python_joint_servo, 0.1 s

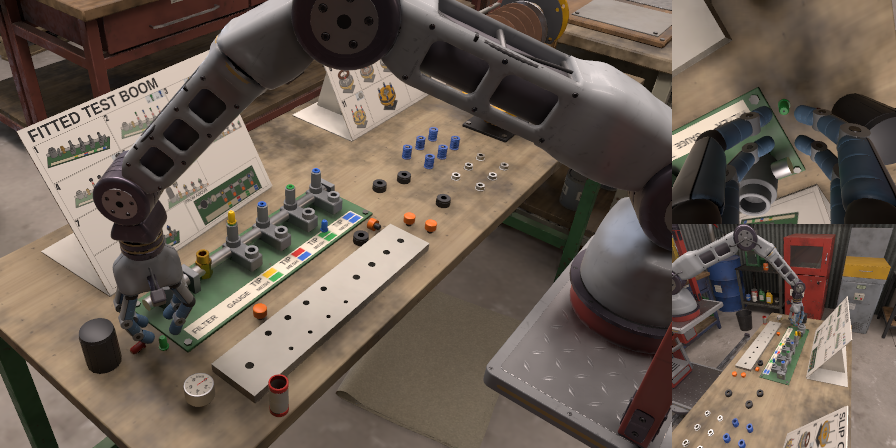R joints -32 61 78 0 41 -33, 796 347 841, -1 -1 -100, 42 91 -1, 22, tips 18 -19 147, 18 19 146, -18 19 147, -18 -19 146. Torso joints 504. Base. Camera 162 734 1576, 48 -63 -61, -78 -63 3
arm.servo_j([-0.550, 1.070, 1.365, -0.001, 0.715, -0.584])
arm.gripper.move(0.022)
arm.move_thumb(0.018, -0.019, 0.147)
arm.move_index(0.018, 0.019, 0.146)
arm.move_middle(-0.018, 0.019, 0.147)
arm.move_ring(-0.018, -0.019, 0.146)
torso.move(0.504)
base.move(0.000, 0.000, 0.000)

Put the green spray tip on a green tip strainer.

arm.servo_j([-0.550, 1.093, 1.358, -0.001, 0.698, -0.584])
arm.gripper.move(0.017)
arm.move_thumb(0.018, -0.016, 0.147)
arm.move_index(0.018, 0.016, 0.146)
arm.move_middle(-0.018, 0.015, 0.147)
arm.move_ring(-0.018, -0.016, 0.146)
